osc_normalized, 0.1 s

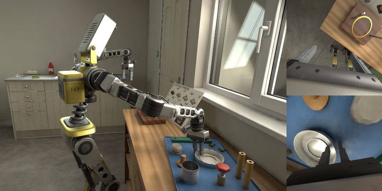R 429 -552 25, 0 -19 -98, -2 98 -19, 28. L 431 214 315, 0 0 -100, 0 -100 0, 110. Base. Camera -327 -1094 546, 56 79 -24, 82 -57 3

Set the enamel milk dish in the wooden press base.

[0.000, 0.000, 0.000, 0.000, 0.000, 0.000, 1.00, 0.000, 0.000, 0.000, 0.000, 0.000, 0.000, -1.00, 0.000, 0.000, 0.000]
